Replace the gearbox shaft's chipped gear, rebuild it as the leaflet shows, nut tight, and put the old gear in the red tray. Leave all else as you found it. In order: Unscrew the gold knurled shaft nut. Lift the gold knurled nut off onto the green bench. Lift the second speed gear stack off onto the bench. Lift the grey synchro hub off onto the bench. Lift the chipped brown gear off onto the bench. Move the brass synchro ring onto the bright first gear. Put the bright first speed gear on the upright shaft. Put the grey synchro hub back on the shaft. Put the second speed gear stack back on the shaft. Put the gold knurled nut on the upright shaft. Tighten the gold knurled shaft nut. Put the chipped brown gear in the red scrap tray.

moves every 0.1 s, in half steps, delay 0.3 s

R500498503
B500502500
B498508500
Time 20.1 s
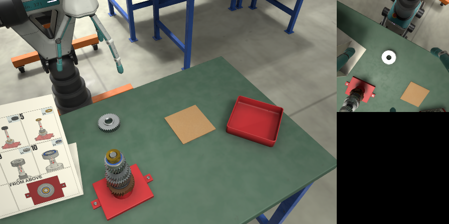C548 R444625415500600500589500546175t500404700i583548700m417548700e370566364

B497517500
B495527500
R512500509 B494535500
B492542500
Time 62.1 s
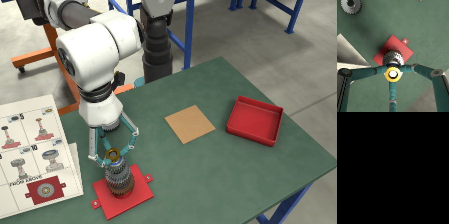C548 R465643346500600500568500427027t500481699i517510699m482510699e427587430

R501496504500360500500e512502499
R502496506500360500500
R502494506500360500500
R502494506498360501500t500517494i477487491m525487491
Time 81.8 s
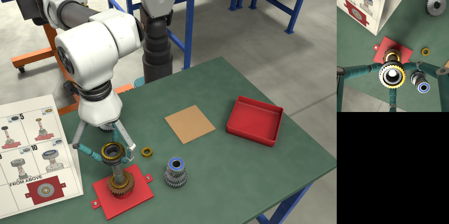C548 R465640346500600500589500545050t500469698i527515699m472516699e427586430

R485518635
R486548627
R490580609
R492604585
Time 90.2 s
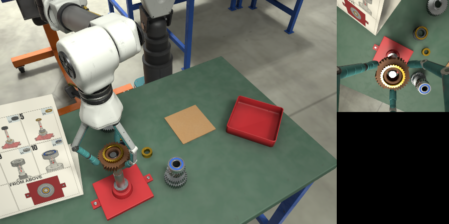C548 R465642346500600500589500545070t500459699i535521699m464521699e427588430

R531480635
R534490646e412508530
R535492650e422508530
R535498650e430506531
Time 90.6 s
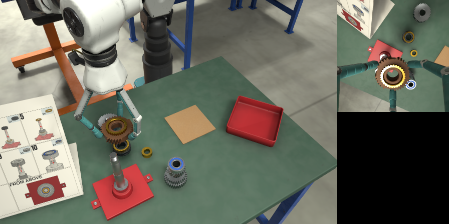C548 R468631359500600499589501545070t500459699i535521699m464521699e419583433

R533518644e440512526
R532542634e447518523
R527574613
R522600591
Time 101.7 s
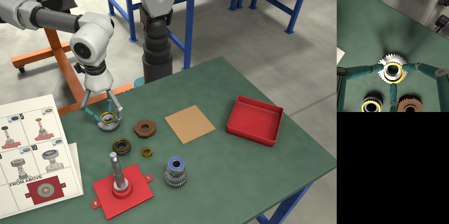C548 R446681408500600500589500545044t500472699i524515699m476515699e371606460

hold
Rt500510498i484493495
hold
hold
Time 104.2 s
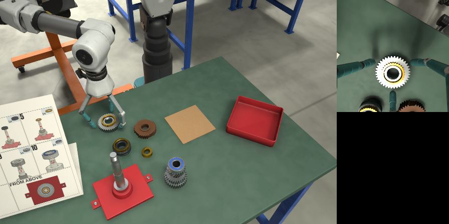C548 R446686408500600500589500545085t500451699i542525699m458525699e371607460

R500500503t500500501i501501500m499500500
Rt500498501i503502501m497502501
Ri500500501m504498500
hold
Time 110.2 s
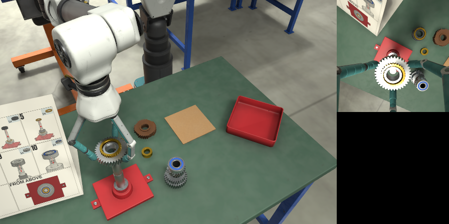C548 R464639346500600500589500545068t500459699i535521699m466520699e428587430

R501574504e489536496
R502580506e488540497
R501582504e490540497
R502582506e494542495
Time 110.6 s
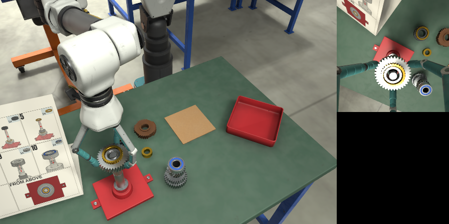C548 R465647346500600500589500545068t500459699i535521699m466520699e426590429

R499582506e495540496
R499580506e498540497
R499574506e500536497
R499562506e502530499
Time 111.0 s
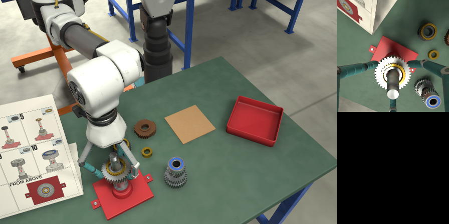C548 R465661346500600500589500545068t500459699i535521699m466520699e423595429

R499546506
R499530506
R499516506i480489495m522489495
hold
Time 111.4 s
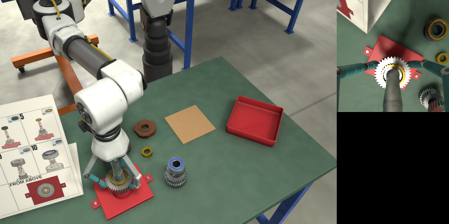C548 R465673346500600500589500545068t500459699i535521699m465520699e422601429

hold
hold
R501500504t500507499i490494498m511494498
R501498504t500499500i500500501m500500501
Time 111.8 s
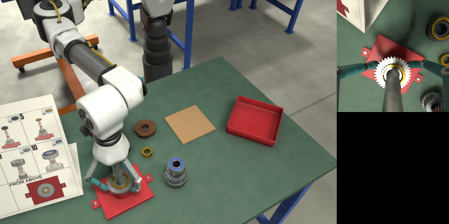C548 R465677346500600500589500545068t500459699i535521699m465520699e421603429

R501496504i501501500m499500500
R501492504t500498500i501501500m499501500
R501476504t500498500i502501500m499501500
R501452504t500497500i502501500m499501500
R501418504t500494500i506503500m494504500
R501392504m495503500
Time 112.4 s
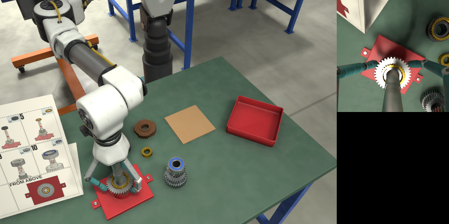C548 R465676346500600500589500545073t500457699i536522699m463521700e422603429

R501368504t500497501
R501356504t500499501e536438500
R500348507
R499350516t500503500i498498500m502498500
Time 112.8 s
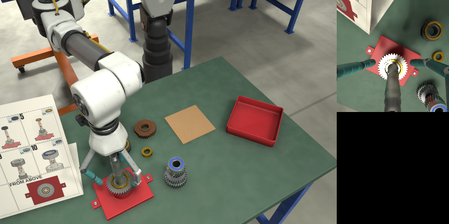C548 R464664346500600500589500545085t500451699i542525699m458525700e422599429

R495374549t500505500i496497501m504497500
R493408589t500505500
R487448624t500505500i496497500m505498500e384490536
R482482640t500501500i499499500m501500500e370508544
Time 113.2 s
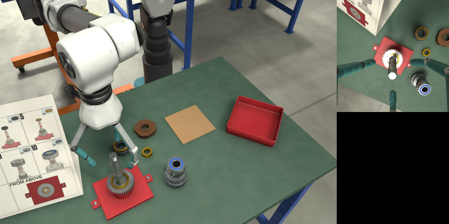C548 R464642347500600500589500545083t500452700i542524699m458524700e426589430

R485522641t500506499i492496499m508496499e377524547
R487560631t500502500i498499500m502499500e389538545
R492594607t500505499i494496499m506496499
R492620582t500499500i502501500m498501500
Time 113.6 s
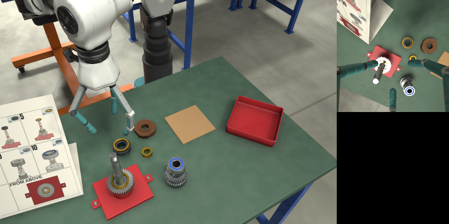C548 R462634364500600499589501545073t500457700i537521700m463522700e411586435

R496636554t500499500
R499642531
R501640517e479544509
R500632510
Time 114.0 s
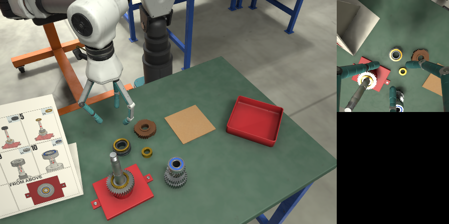C548 R460648380499600499589501545065t500461699i533519699m467519699e395592441

R499606506
R501580504
R502546503
R502522503
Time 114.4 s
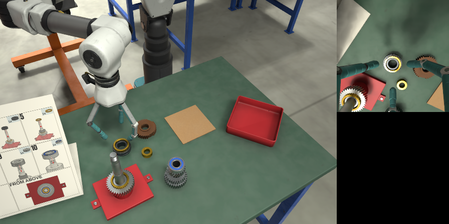C548 R460670382500600500589500545068t500460699i535520699m465520699e391600443

R500506503
hold
hold
hold
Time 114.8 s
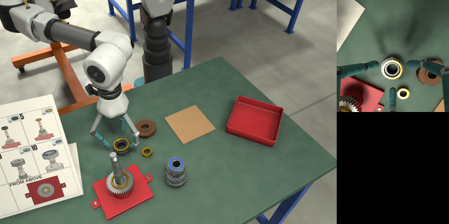C548 R460678382500600500589500545068t500460699i535520699m465520699e390603443

hold
hold
R503496500
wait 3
R501498502
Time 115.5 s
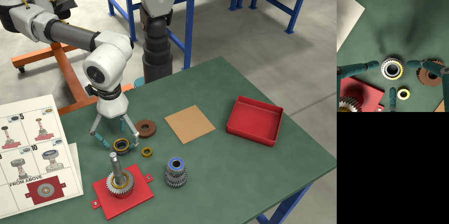C548 R460679382500600500589500545068t500460699i535520699m465520699e390603443

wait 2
R501516502
R500532503
R500544503
R500542503t500502500i498499500m502499500
R500530503i497499500
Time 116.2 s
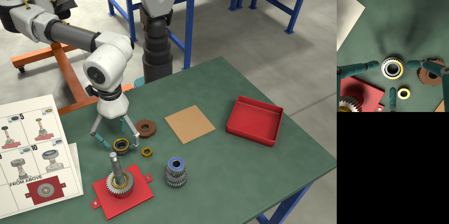C548 R460679382500600500589500545068t500460699i535520699m465520699e391603442

R501518504t500508499i490495499m510494499
Rt500503500i497498500m503498500
R502502503t500506499i493496499m507496499
Rt500499501i502501501m498501501
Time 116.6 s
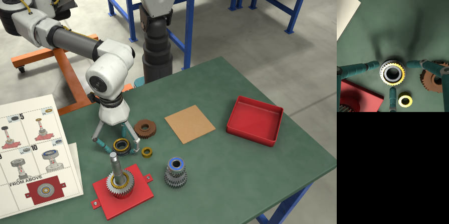C548 R460686382500600500589500545066t500461699i534520699m466520699e391605442

R501498502t500501501i499499501m502499501
Rt500503500i496497500m504498500
Rt500511498i486492497m514492497
Rt500517496i478487494m521488494
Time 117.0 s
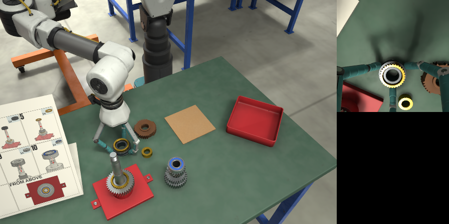C548 R460687382500600500589500545054t500466699i528517699m471516699e391606442

R500496503t500517496i478487493m521488493
R500484503
R500472503
R502460503
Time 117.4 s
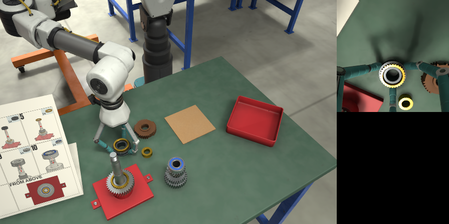C548 R460687382500600500589500545050t500468699i527516699m473515699e391606442

R502458503
R502466503
hold
hold
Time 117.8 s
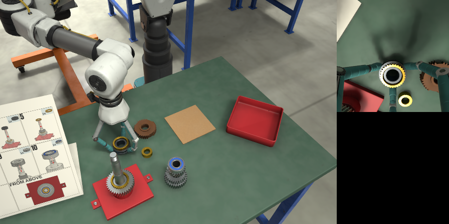C548 R460684382500600500589500545050t500468699i527516699m474515699e390605442

hold
hold
R500476503
R500456503e500486500
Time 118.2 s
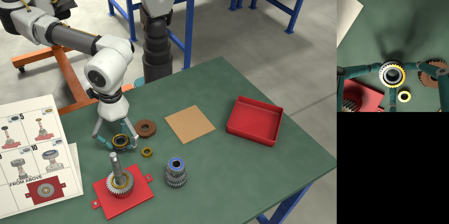C548 R460681382500600500589500545050t500468699i527516699m474515699e390604443

R500426503e501472502
R501402504
R502378503
R502366503
R502360493
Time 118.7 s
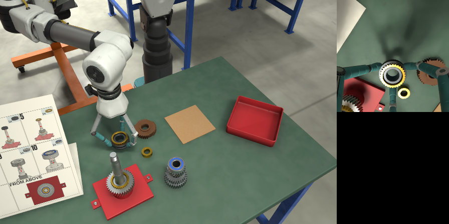C548 R460677382500600500589500545050t500468699i527516699m474515699e390603443

R502358486
R506362468e543450480
R508372448
R512396420
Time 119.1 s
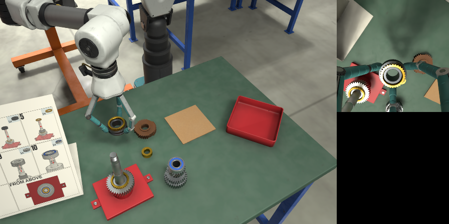C548 R460658381500600500589500545050t500468699i527516699m474515699e392597442

R512422397
R514452383
R514476378e631476457
R516496389
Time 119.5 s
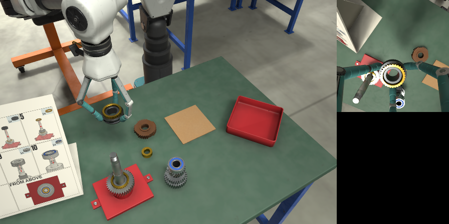C548 R461638374500600500589500545050t500468699i527516699m474515699e400589439

R512510407
R507524437
R504530462
R501524482
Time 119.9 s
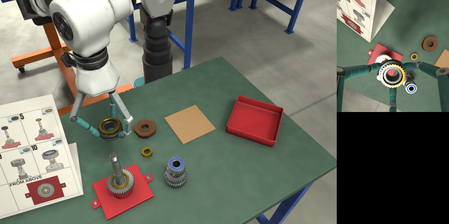C548 R464633355500600501589499545050t500468699i527516699m474515699e419584432

hold
Rm519487494
R501498504
hold
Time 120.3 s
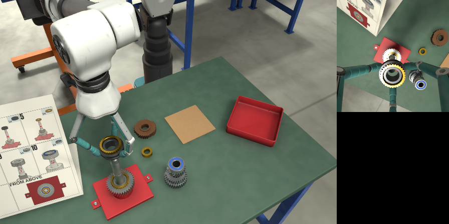C548 R465637346500600501589500545050t500468699i527516699m474515699e429586430

hold
hold
hold
R500496507
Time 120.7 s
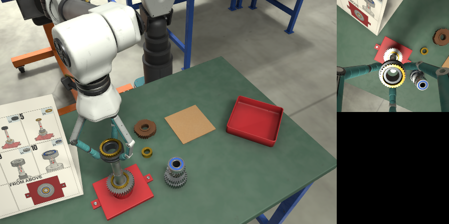C548 R465638346500600500589500545050t500468699i527516699m473515699e430586430

hold
hold
R500494507
hold
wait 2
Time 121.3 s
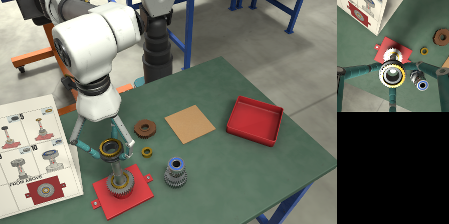C548 R465638346500600500589500545050t500468699i527516699m473515699e429586430

R502510506m520489494
R502530506
R501554504
R501570504
R501580504e483540498
R502586506e485540497
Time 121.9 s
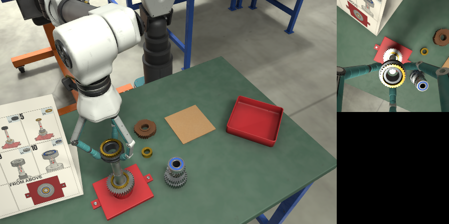C548 R465640346500600500589500545050t500468699i527516699m474515699e428587430

R501588504e489542496
R502586506e492540496
R501578504
R499566506
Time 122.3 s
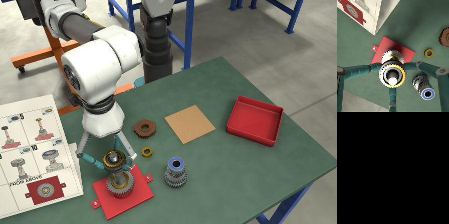C548 R465652346500600500589500545050t500468699i527516699m474515699e424593429

R499552506
R499538506
R499522506
hold
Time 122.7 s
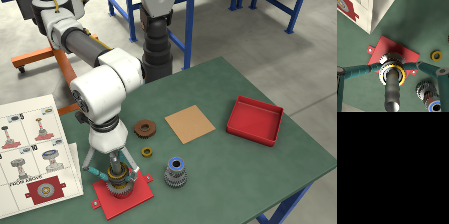C548 R465666346500600500589500545049t500468699i526516699m473515699e422598429

hold
hold
Rt500508499i490493498m510494498
Rt500499500i500500501m500500501
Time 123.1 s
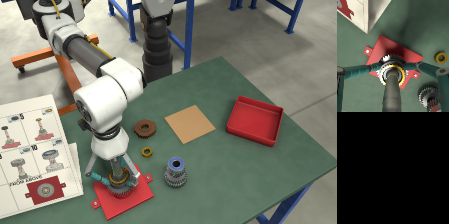C548 R465671346500600500589500545049t500468699i526515699m473515699e422601429

R501496504i501500500m499500500
R501492504t500499500i501501500m499501500
R501478504t500498500i502501500m499501500
R501456504t500498500i502501500m499501500
R501424504t500493500i507503500m494504500
R501396504t500495500i506503500m494504499e521456501
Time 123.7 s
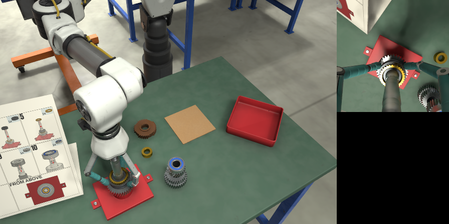C548 R465671346500600500589500545054t500466699i528517699m470516700e422601429

R501376504m496503500
R504362505t500499500i503502500m498501500
R513358507t500495500i505503500m496502500
R529366511
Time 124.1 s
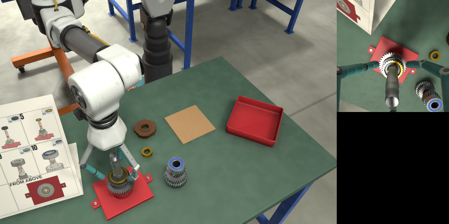C548 R465660346500600500589500545067t500460699i534520699m465520699e422597429

R565398518m497502500
R598434526e580468496
R624468533e580478496
R635494535
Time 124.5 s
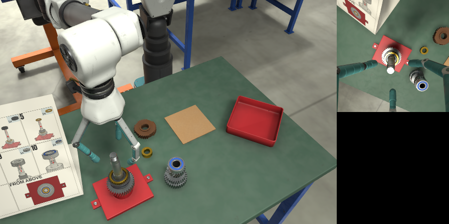C548 R467639346500600500589500545077t500455699i539522699m461522699e428588429

R632522534
R621554533
R601586526
R576608520e520554490
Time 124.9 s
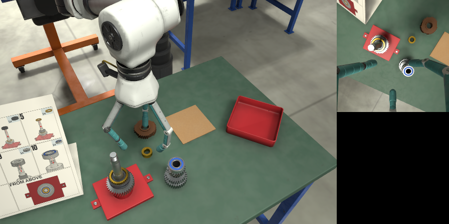C548 R485633351500600500589500545078t500455699i539523699m461523699e439583429

R549616515e505552491
R529616511
R513596507
R505572506
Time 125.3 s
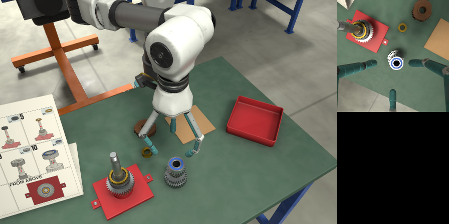C548 R501647354499600500589501545078t500455699i539523699m461523699e446588428

R501544504
hold
R501506504
hold
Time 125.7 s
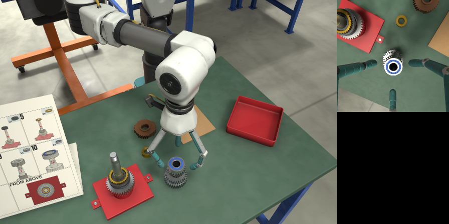C548 R503662355500600500589500545078t500455699i539523699m461523699e445595427

hold
R500514507
R499534508
R497558510
R498574507
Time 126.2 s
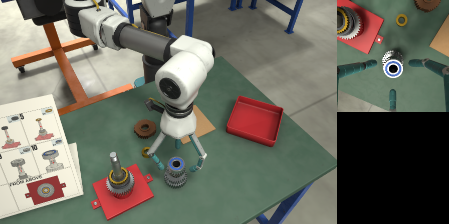C548 R503664355500600500589500545078t500455699i539523699m461523699e444597426

R499584506
R501586504e503542498
R501576504e506536498
R500560503t500503500i498499500m502499500e507528500
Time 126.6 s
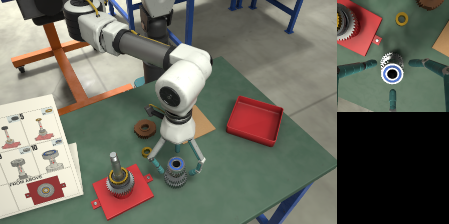C548 R503672356500600500589500545078t500455699i539523699m461523699e442601426

R500538503i496498500m504498500
R500520503t500510499i488493498m512493498
R501510504t500501500i499499500m501499500
Rt500508500i491495499m509495499
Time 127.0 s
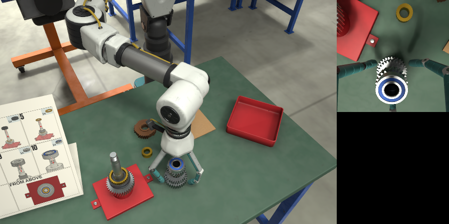C548 R503684356500600500589500545077t500455699i539522699m461523699e442606426

R501500504t500499501i503502501m497502501
Ri499499501m500500501
Rt500507499i492495499m509495499
Rt500516497i480488496m520489496
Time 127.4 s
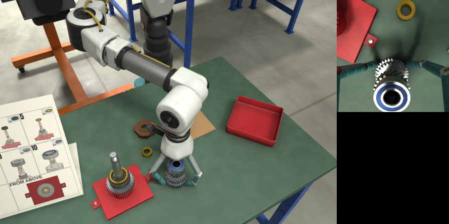C548 R503687356500600500589500545066t500459699i533519699m466519699e442607426

Rt500523495i473484492m528484492
R500494503
R501482504
R501470504
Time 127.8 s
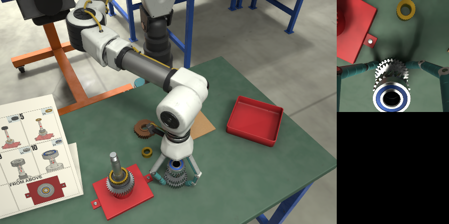C548 R503688356500600500589500545062t500461699i531518700m468518700e442607426

R501458504
R501450504
R501458504
R502468503
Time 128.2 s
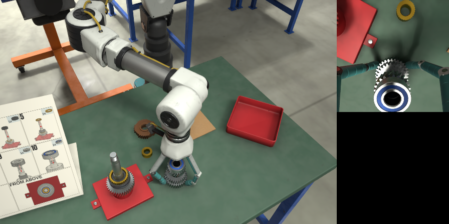C548 R503687356500600500589500545061t500462699i531518700m469519700e442607426

hold
hold
hold
hold
